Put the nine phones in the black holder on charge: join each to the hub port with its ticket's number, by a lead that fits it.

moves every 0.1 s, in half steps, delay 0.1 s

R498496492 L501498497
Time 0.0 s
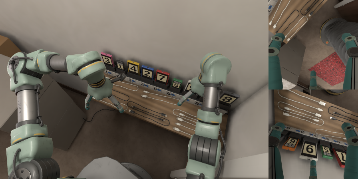C561 R562669334500600500419500558142t500418647i571541647m429541647e549637270 L463651324500600500581500442142t500582647i571459647m429459647e397611336

B499502499
B495509497
B490518493
B484527489
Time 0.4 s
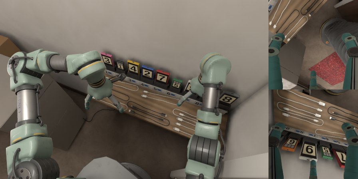C561 R560670334499600500419500559142t500418647i571541647m429541647e546636269 L462651324500600500581500441142t500582647i571459647m429459647e394611337

L488496497 B480535486
B476542484
B473548481
B470553479
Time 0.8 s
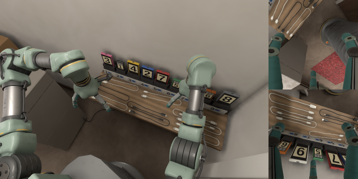C561 R545669331500600500422500563142t500418647i571541647m429541647e529636268 L446651326500600500578500437142t500582647i571459647m429459647e380611343

B468557477
B467560477
B467561476
B467560476
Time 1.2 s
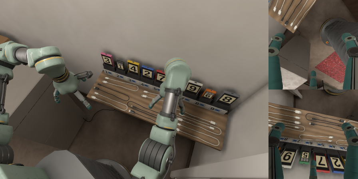C561 R524669329500600500427500568142t500418647i571541647m429541647e504636267 L425651331500600500573500432142t500582647i571459647m429459647e361611352

B467558477
R503498492 B469555479
B471551480
B475545482
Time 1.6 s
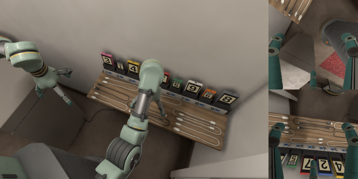C561 R505669328500600500431500573142t500418647i571541647m429541647e480636267 L406651337500600500569500427142t500582647i571459647m429459647e344611362

B478538484
B482531488
B487523491
B492514495
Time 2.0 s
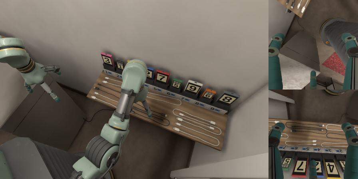C561 R493669328500600500434500575142t500418647i571541647m429541647e467637268 L395651341500600500566500425142t500582647i571459647m429459647e335611368

hold
hold
B500500500
Lt500492503i496502502m504502502
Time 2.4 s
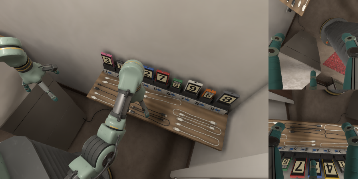C561 R494670328500600500434500576142t500418647i571541647m429541647e465637268 L395651341500600500565500424142t500582647i571459647m429459647e333611369

Lt500463510i487506506m512507506
Lt500431507i467516510m532519510
Lt500410489i448526507m549529507
Lt500423476i459520504m539523504
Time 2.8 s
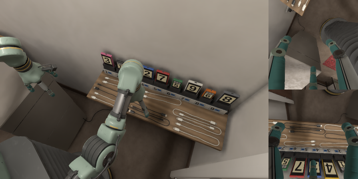C561 R492669329500600500434500575142t500418647i571541647m429541647e465636269 L393651341500600500565500424060t500514655i542473656m457475656e332611369

Lt500456479i476512500m523514500
hold
Lt500495496i493504498m508505498
Lt500506504i486510488m514508489
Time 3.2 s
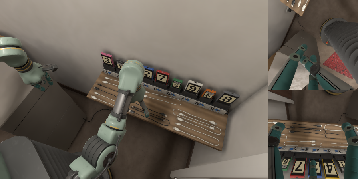C561 R493669328500600500434500576142t500418647i571541647m429541647e465636269 L394651341500600500565500424034t500471634i518485656m480489656e333611369

Lt500519511i494507473m508504473
Lt500522511i500504459m501500459
Lt500523510i510497465m491494464
Lt500520509
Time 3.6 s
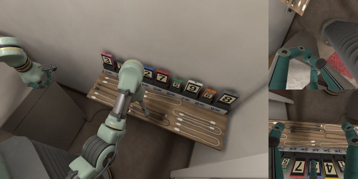C561 R492669328500600500434500576142t500418647i571541647m429541647e465636269 L394651341500600500565500424014t500485641i514494620m486494620e332611369

Lt500512505i502497491m498497491
Lt500504500i502498497m498498497
Rt500501500 Li501499498
Rt500504500
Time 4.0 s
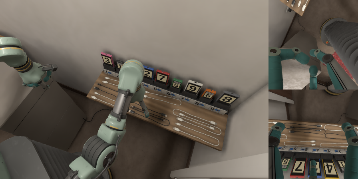C561 R493669328500600500434500576142t500418647i571541647m429541647e465636269 L394651341500600500565500424010t500499646i516491609m483490609e332611369

Rt500522506 Lm500500499
Rt500535507
Rt500535505
Rt500539498
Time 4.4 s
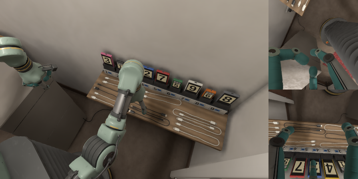C561 R493669328500600500434500576125t500451654i571541647m429541647e465636269 L394651341500600500565500424010t500500646i516491609m483490608e332611369

Rt500540490
Rt500538486
Rt500535479
Rt500530473
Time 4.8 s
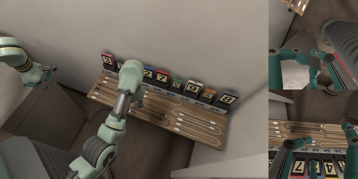C561 R493669328500600500434500576093t500500639i571541647m429541647e465636269 L394651341500600500565500424010t500500646i516491609m483490608e332611369

Rt500526469
Rt500518474
Rt500510485
Rt500504495
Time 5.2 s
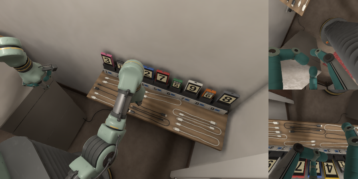C561 R493669328500600500434500576111t500527606i571541647m429541647e465636269 L394651341500600500565500424010t500500646i516491609m483490608e332611369

Rt500501500
Rt500499498
Ri499499500m501499500
Rt500499495i494496501m506496501
Ri478487506m522487506
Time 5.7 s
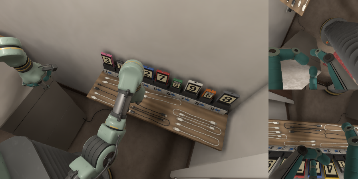C561 R493669328500600500434500576110t500528603i570540647m430540647e465636269 L394651341500600500565500424010t500500646i516491609m483490608e332611369

Ri476487505m524487505
Rt500500499i476487503m524487503
Ri476487500m524487500
Ri477486498m523486498
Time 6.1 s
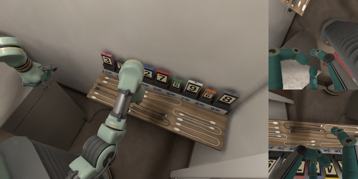C561 R493669328500600500434500576069t500528600i543525652m457525652e465636269 L394651341500600500565500424010t500500646i516491609m483490608e332611369

Rt500500501i480488496m520488496
Ri486491495m514491495
Rt500500501
Rt500501501
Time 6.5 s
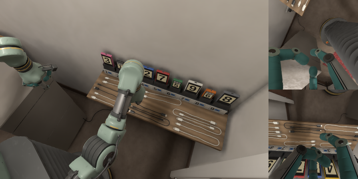C561 R493669328500600500434500576034t500528601i520512648m480512648e465636269 L394651341500600500565500424010t500500646i516491609m483490608e332611369

Rt500501502
Ri499500500m501500500
Rt500500501
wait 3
R498498492
R500502491499498498500
R506510488498496496500
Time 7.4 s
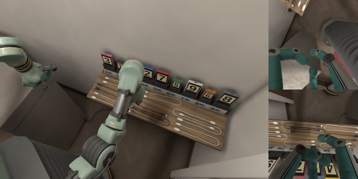C561 R493669328500600500434500576031t500529603i518511647m482511647e465637269 L394651341500600500565500424010t500500646i516491609m483490608e332611369

R514518482495494494500
R520530477493492490500
R530540470489490486500
R536550465487486482500
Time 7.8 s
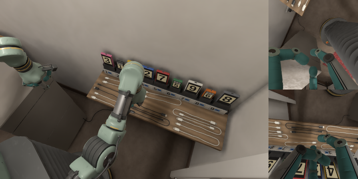C561 R495673326504600497432505573031t500529603i518511647m482511647e465640268 L394651341500600500565500424010t500500646i516491609m483490608e332611369

R543558459483482479500
R546566453478478477500
R552572446474474475500
R556578442471472472500e484560490
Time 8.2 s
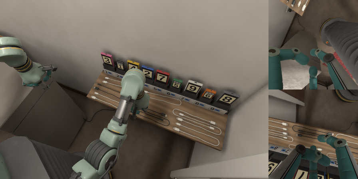C561 R503683321516598488426520565031t500528603i518511647m482511647e465647266 L394651341500600500565500424010t500500646i516491609m483490608e332611369

R560582436466468472500e481566485
R562584430461462470500e479572484
R560584427457458470500e480576476
R560584422449452469500e477580471
